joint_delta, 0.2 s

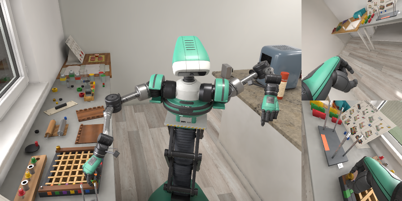R joints 82 53 -85 71 -125 60 -124, 638 -403 68, 1 0 -100, 88 -48 1, 9, tips 15 30 124, 15 63 126, 7 45 62, -10 42 56, -22 42 51. L joints 54 131 -31 124 126 -61 -1, 319 397 327, 0 0 -100, -99 16 0, 10, tips 15 -29 124, 15 -64 125, 7 -44 74, -10 -40 66, -22 -39 60. Torso joints 341. Base. Camera 1445 64 962, -88 -19 -44, -21 98 -1

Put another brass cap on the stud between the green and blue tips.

R499501500501499499501491t500502499i500497499m500500500r500500501l500500500 L500500500500500500500501t500500500i500500500m500500499r500500499l500500500 B500500500
